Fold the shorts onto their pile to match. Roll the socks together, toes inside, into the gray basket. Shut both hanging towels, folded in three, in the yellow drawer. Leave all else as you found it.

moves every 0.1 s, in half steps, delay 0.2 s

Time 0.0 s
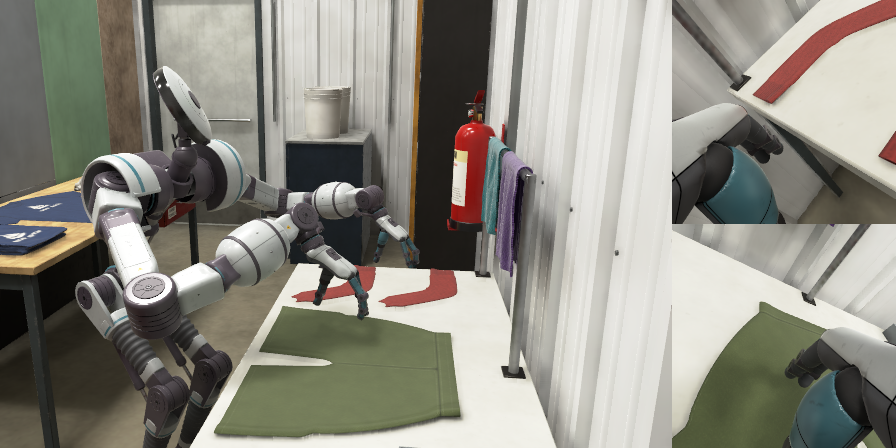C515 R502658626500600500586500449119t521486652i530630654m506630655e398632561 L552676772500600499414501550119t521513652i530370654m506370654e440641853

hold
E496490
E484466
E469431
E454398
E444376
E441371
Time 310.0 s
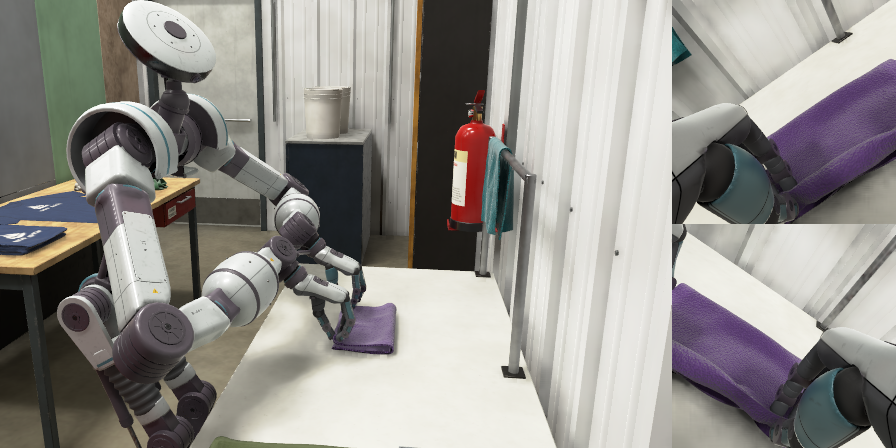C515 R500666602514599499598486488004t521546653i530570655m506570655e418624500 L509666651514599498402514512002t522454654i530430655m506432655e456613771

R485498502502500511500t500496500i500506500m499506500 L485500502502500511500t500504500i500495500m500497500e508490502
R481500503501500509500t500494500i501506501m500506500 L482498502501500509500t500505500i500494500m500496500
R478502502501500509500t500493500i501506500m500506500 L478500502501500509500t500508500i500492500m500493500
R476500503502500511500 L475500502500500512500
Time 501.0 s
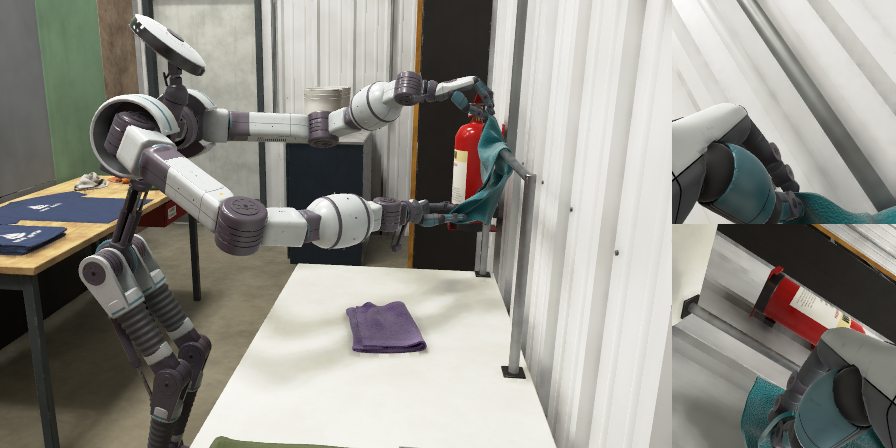C515 R591612688600505495505500600000t519542654i531558654m503561655e442597601 L613533711574567491433574508000t526456655i531435655m506441651e486559802

L500448490e502470484
L500454492e502472486
L498460494
L498466494
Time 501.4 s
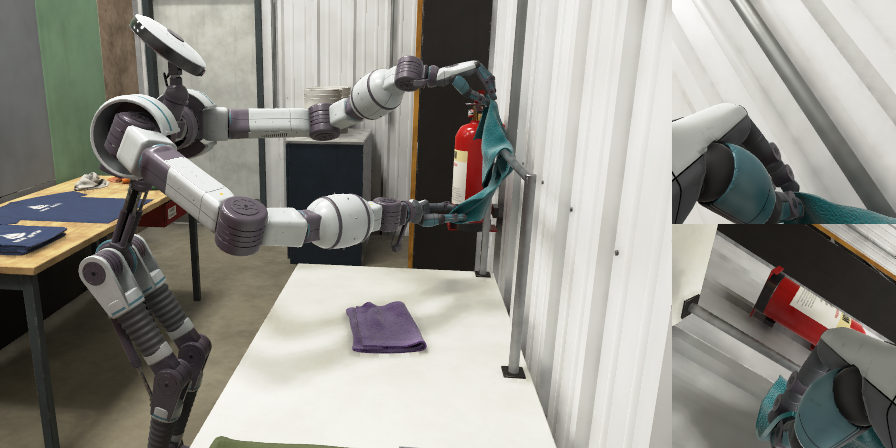C515 R591611688600505495505500600000t519542654i531558654m503561655e442596601 L613522708574567491433574509000t526456655i531435655m506441651e487552798

L498466494
L498480498
hold
hold
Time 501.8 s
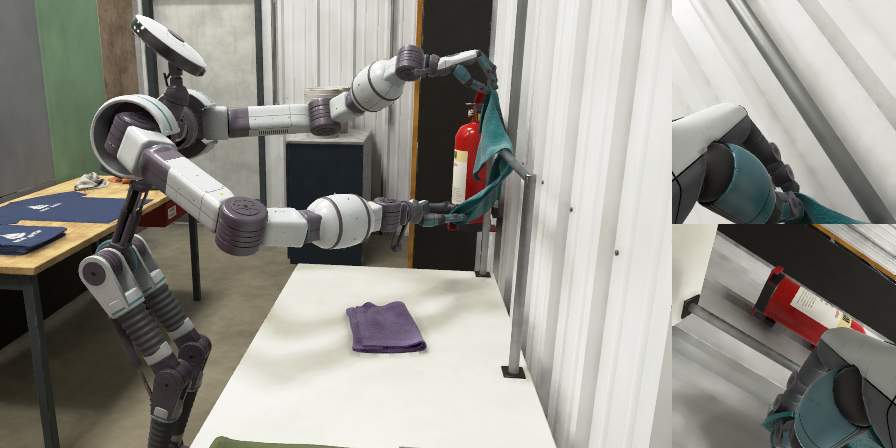C515 R591612688600505495505500600000t519542654i531558654m503561655e442597600 L613516707573567491433574509000t526456655i531435655m506441651e488548796

hold
hold
hold
hold
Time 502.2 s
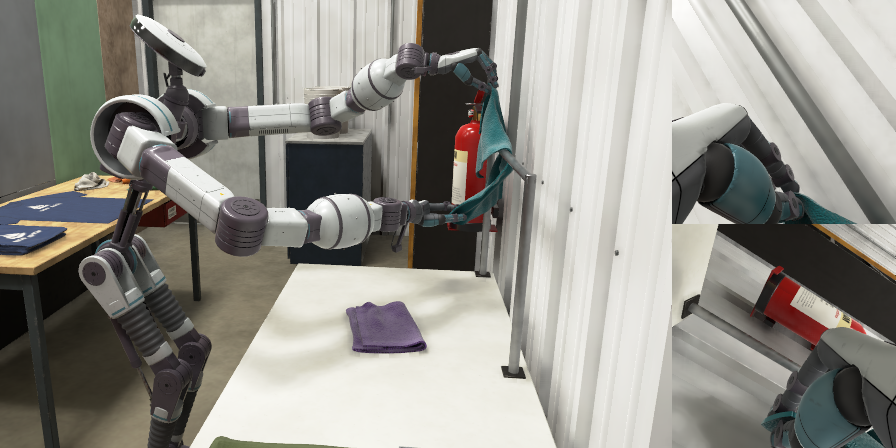C515 R591612688600505495505500600000t519542654i531558654m503561655e442597600 L613515707573567491433574509000t526456655i531435655m506441651e488547795

hold
hold
hold
hold
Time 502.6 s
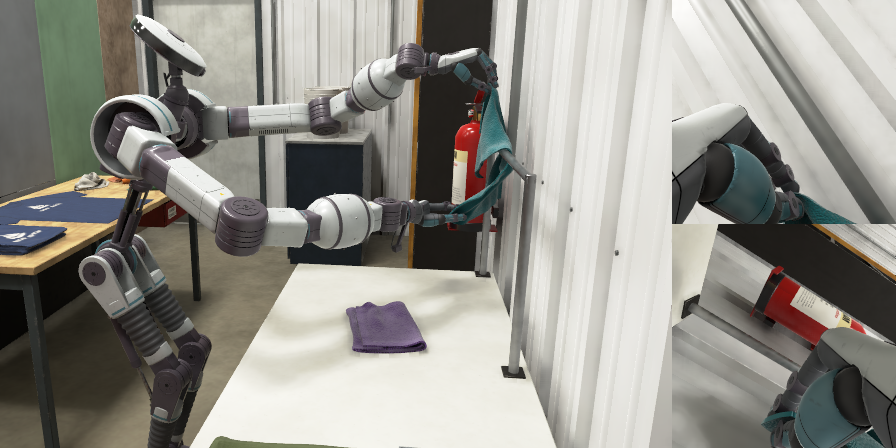C515 R591612688600505495505500600000t519542654i531558654m503561655e442597600 L613515707574567491433574509000t526456655i531435655m506441651e488547795

hold
hold
hold
hold
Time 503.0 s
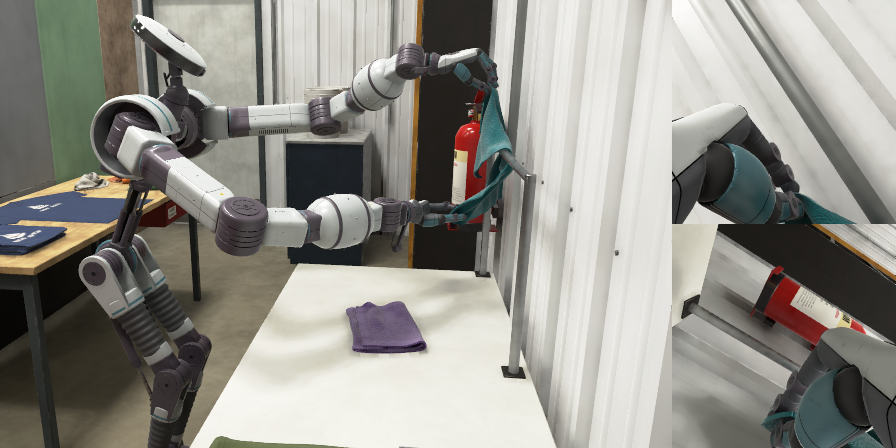C515 R591612688600505495505500600000t519542654i531558654m503561655e442597600 L613515707574567491433574509000t526456655i531435655m506441651e488547795

hold
hold
hold
hold
